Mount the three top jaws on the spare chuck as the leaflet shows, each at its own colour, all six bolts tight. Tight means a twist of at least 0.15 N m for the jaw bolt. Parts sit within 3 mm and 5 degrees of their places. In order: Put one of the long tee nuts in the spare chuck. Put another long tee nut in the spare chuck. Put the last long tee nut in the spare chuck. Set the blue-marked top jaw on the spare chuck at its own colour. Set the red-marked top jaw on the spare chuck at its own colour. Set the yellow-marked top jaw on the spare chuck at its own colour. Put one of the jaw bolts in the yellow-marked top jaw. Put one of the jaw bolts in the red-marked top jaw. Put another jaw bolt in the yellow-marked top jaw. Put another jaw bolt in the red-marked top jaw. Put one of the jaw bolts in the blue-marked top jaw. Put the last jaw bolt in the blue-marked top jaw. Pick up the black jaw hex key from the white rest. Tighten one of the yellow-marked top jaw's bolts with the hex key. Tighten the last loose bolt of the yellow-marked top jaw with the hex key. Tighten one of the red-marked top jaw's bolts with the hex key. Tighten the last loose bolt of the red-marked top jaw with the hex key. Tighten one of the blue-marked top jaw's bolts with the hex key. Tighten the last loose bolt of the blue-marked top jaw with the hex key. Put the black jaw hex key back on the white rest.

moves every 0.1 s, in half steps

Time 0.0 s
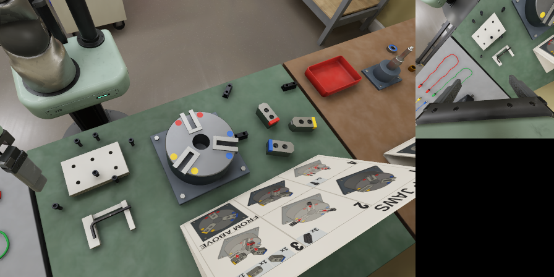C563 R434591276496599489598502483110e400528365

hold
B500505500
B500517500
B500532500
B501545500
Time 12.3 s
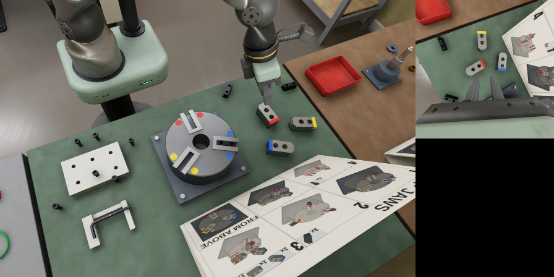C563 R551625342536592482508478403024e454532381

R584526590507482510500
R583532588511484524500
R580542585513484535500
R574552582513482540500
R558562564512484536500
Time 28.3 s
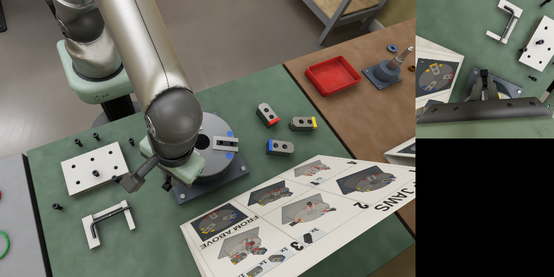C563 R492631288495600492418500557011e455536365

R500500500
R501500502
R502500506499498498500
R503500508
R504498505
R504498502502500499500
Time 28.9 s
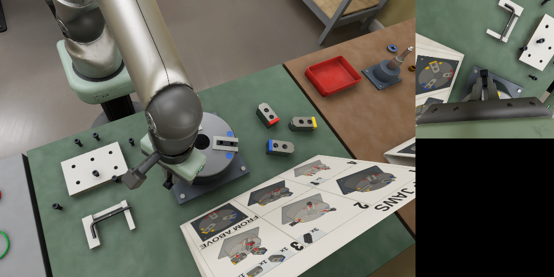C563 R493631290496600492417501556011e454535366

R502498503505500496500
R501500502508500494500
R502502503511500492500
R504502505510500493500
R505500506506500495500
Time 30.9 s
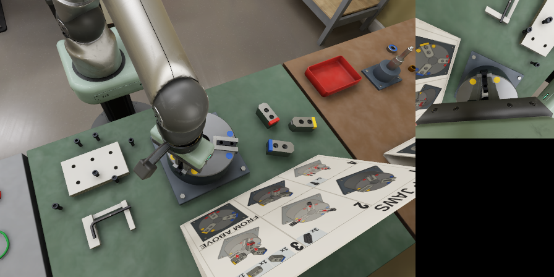C563 R498632298502600500417501556011e453535367

R506498508
R506500508
R506500508
R505498506
hold
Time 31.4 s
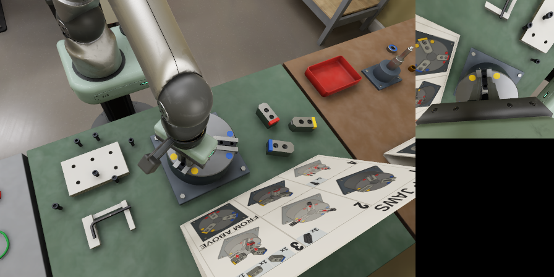C563 R500632300502600500417501556011e453534368

R501500502
hold
hold
R500500500500500500514
R500500500500500500513
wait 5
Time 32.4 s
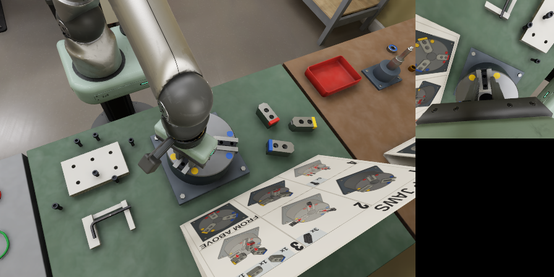C563 R500632300502600500417501556024e453534368

R501482502499500498500
R507464502498504497522
R526458508496516491500
R549462516494528482500
R578472524491540474500
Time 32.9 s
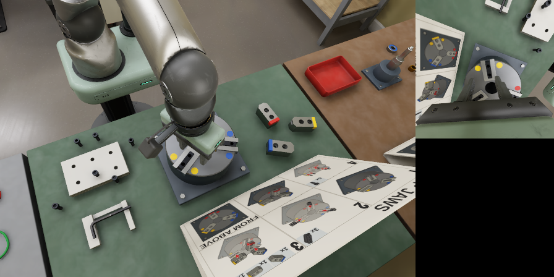C563 R506624302509599496425510565046e450532372

R601486532490548470500
R612500534496548471500
R615508534501548472500
R614522532511548474500e550516503
R612530534520548477500
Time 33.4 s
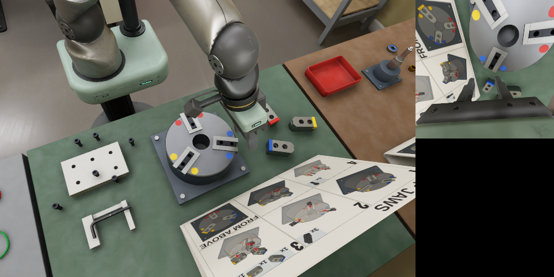C563 R535624311530594486467524591046e457533376

R605546531526546478500
R596558528529542479500
R570566520527536480500
R544568512521530482500
R525554504512520486500
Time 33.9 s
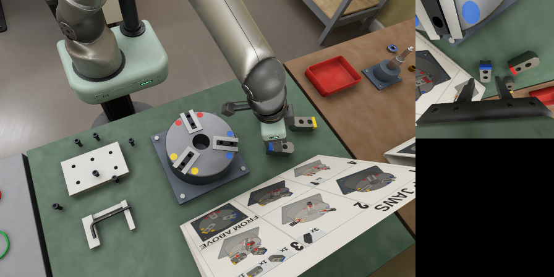C563 R558640318543590495507503600046e472541371

R516538501505508494500
R507518500
hold
hold
R499500498
hold
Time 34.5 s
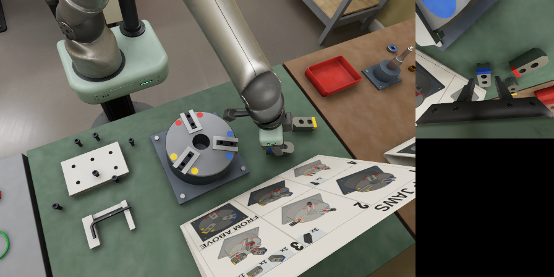C563 R560645318546589495510500599046e474543368

hold
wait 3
R506512498500502500500
R512526496
R516532498
R514528499
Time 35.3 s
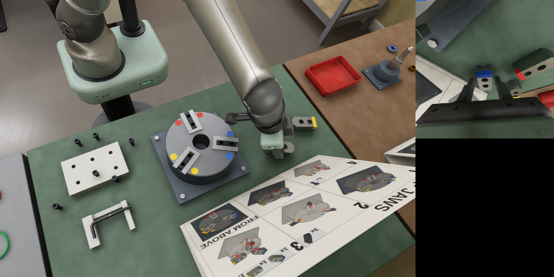C563 R562649317546589495511500599046e477546367

R510518500
R504508499
R502502499
hold
R500500500
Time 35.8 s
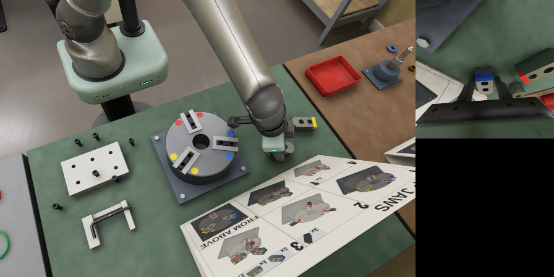C563 R563652317546589495511500599046e478547366

R500500500500500500460
R500500500500500500460
R500500500500500500469
hold
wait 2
R500484500498498501500
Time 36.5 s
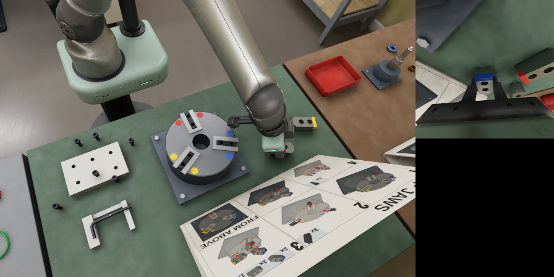C563 R563652317545589495511500599032e478547366

R498468501495490504500
R497456500483470510500
R493452498469450518500
R489446498460434523500
R482442499455424523500
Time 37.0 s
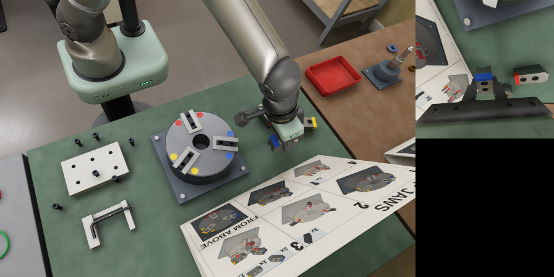C563 R561639317535593489466524591032e476544371

R475444496453418520500
R468448497453416517500
R460452497456416515500
R456456495459416515500
R452460493463416520500
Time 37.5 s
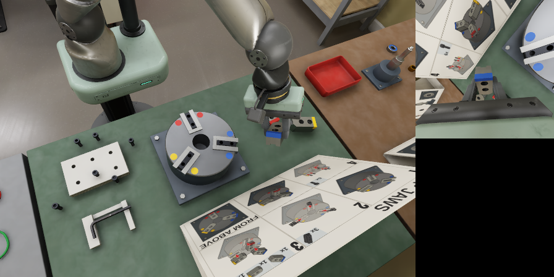C563 R551626316534591477411540523032e464536375

R449466495468416527500
R448472494473416535500
R448476494479418543500
R448480494491420552500
R449484495499424558500
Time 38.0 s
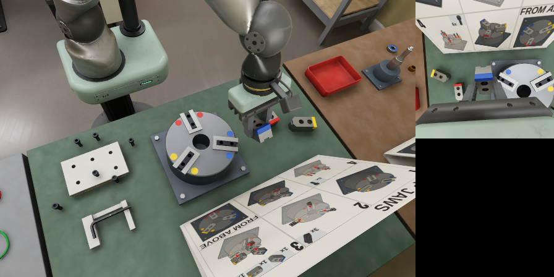C563 R537620314514597481417502445032e457534374

R452492493507426562500
R454498495516428565500
R455506493525432566500
R459512495527436562500
R469520495527446550500
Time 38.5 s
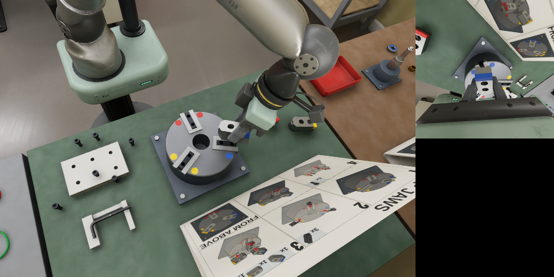C563 R524621312465593492475483405032e469542364

R482524499525458536500
R487528500514476522500
R491526502
R496514501
R500502500500500500500
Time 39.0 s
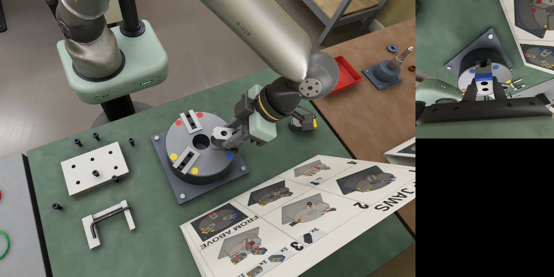C563 R522627312454588494492489401032e475548359

R500498500
hold
hold
R500502500
R499506498
R499506498
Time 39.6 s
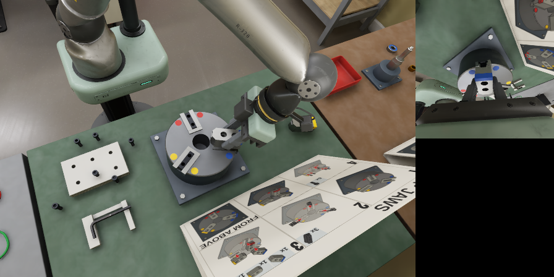C563 R522628312454589494492489401032e475548359

hold
R500500497
R499498496501500502500
R499498496508500501500
R499498496514500499500
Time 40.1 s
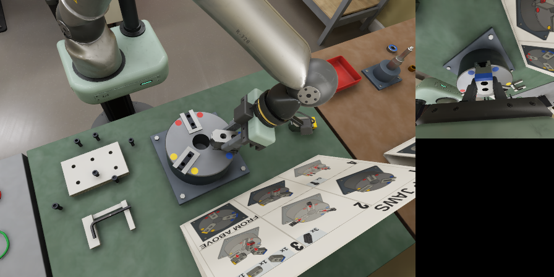C563 R522629311454589498492494400032e475549358

R500500497513500498500
R502502499509500498500
hold
R500500500501500502500
hold
hold
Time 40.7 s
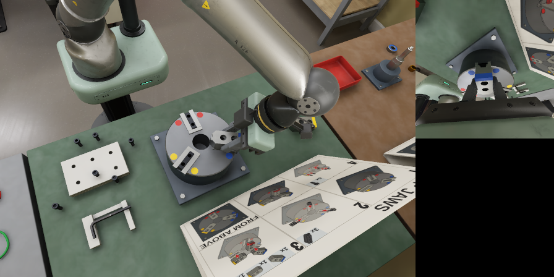C563 R522629311454589504492500400032e475550355

R498500501500500500514
hold
hold
hold
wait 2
R510482500
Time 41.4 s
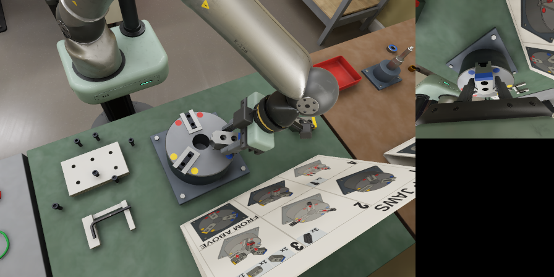C563 R522629311454589504492500400046e475550355

R519464498
R523462500501492494500
R522466506502484486500
R523476520499468471500
R528490531495450456500
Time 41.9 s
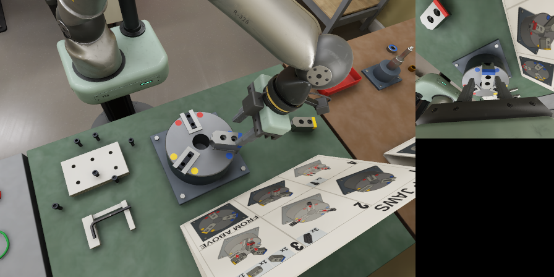C563 R528620314469595496512500401046e472546359

R533496541489438446500
R535502544485432444500
R539508549480428450500
R543514551477422460500
R546518555476416475500
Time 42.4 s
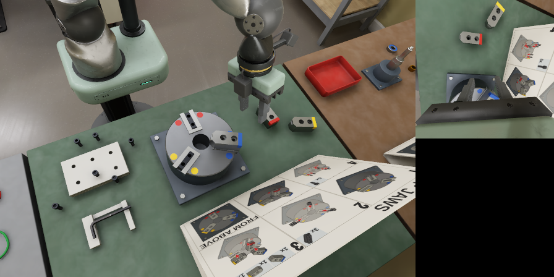C563 R539622327523595478567469433046e451532374

R549524559475414494500
R550532560475412514500
R547538557474414529500
R545546551469416535500
R538552544465420536500
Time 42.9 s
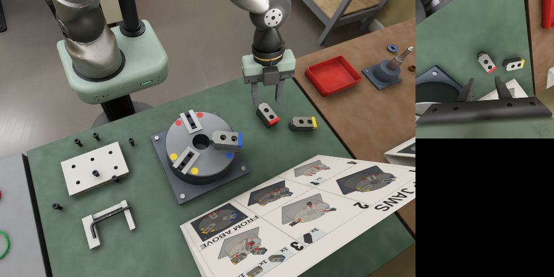C563 R552633343522594474597481513046e458535372

R527554532464430529500
R517552520467442519500
R509544506479464508500
R508532497490484503500
R504518495
